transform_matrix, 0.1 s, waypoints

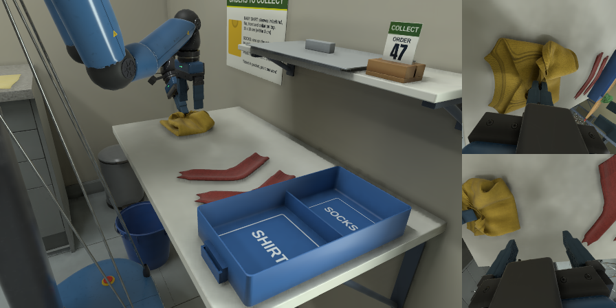R 417 51 967, 0 -1 -100, 12 -99 1, 89. L 458 234 872, 6 -60 -79, 9 -79 61, 4. Base. Camera 73 -860 1257, 43 79 -44, 88 -47 1
right matrix: 0.992 0.124 0.001 0.417 0.124 -0.992 -0.008 0.051 0.000 0.008 -1.000 0.967; gripper: 0.089
left matrix: 0.994 0.089 0.060 0.458 0.108 -0.789 -0.604 0.234 -0.006 0.607 -0.794 0.872; gripper: 0.004
base: 0.000 0.000 0.000

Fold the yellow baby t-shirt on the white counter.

right matrix: 0.993 0.116 -0.004 0.417 0.116 -0.993 0.003 0.051 -0.003 -0.004 -1.000 0.967
left matrix: 0.994 0.088 0.066 0.456 0.110 -0.771 -0.627 0.243 -0.005 0.630 -0.776 0.871; gripper: 0.000
